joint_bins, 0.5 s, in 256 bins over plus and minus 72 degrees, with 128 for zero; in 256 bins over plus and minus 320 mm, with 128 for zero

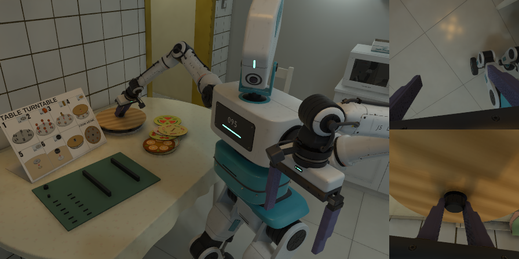R joints 11 112 -63 81 76 -26 79, 257 -849 83, 18 -59 -78, 96 28 0, 35. L joints 24 126 2 118 133 -98 24, 270 385 343, 0 0 -100, 0 -100 0, 128. Torso joints 307. Base. Camera 716 691 820, -47 -75 -47, -86 51 5

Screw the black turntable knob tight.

128 128 129 127 131 127 124 47 128 128 128 128 128 128 128 255 128 128 128 128
